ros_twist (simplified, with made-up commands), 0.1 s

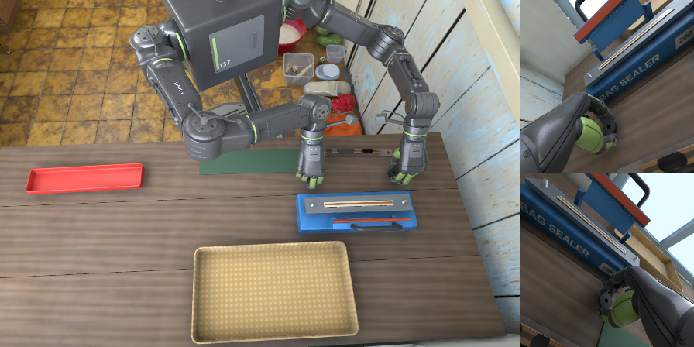R 482 44 24, 0 0 -100, 90 -45 0, 22, tips 15 27 124, 24 63 126, 6 64 125, -10 40 63, -21 39 57. L 591 270 22, 0 0 -100, -90 43 0, 22, tips 15 -27 124, 24 -63 126, 7 -63 125, -10 -40 63, -21 -39 57. Base. Camera 723 -276 869, -35 20 -92, 48 88 1

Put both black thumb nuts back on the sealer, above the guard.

right_twist: {linear: {x: 0.028, y: -0.020, z: 0.196}, angular: {x: 0.01, y: 0.02, z: 0.37}}
right_gripper: {position: 0.007}
right_thumb: {thumb_x: 0.000, thumb_y: 0.000, thumb_z: 0.000}
right_index: {index_x: 0.000, index_y: 0.000, index_z: 0.000}
right_middle: {middle_x: 0.000, middle_y: 0.000, middle_z: 0.000}
right_ring: {ring_x: 0.000, ring_y: 0.000, ring_z: 0.000}
right_little: {little_x: -0.002, little_y: 0.002, little_z: -0.012}
left_twist: {linear: {x: 0.027, y: -0.019, z: 0.195}, angular: {x: 0.00, y: 0.02, z: 0.38}}
left_gripper: {position: 0.007}
left_thumb: {thumb_x: 0.000, thumb_y: 0.000, thumb_z: 0.000}
left_index: {index_x: 0.000, index_y: 0.000, index_z: 0.000}
left_middle: {middle_x: 0.000, middle_y: 0.000, middle_z: 0.000}
left_ring: {ring_x: 0.000, ring_y: 0.000, ring_z: 0.000}
left_little: {little_x: 0.007, little_y: -0.005, little_z: -0.016}
cmd_vel: {linear: {x: 0.000, y: 0.000}, angular: {z: 0.00}}
